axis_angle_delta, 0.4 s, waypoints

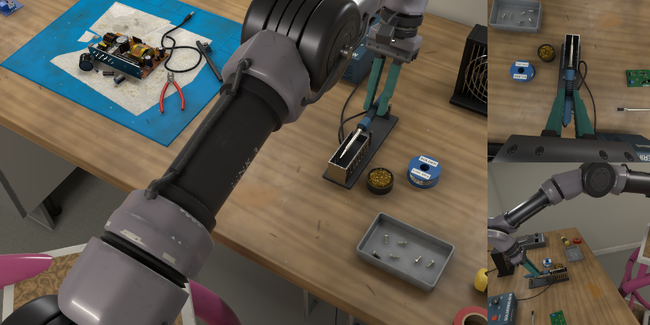R 699 404 928, -29 -29 -91, -70 71 0, 15. Camera 383 -348 1763, 6 63 -77, 98 -19 -8

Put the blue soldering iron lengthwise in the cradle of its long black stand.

position: 0.1 0.0 -1.9; rotation: -0.24 -0.85 0.48 0.1; gripper: 0.0
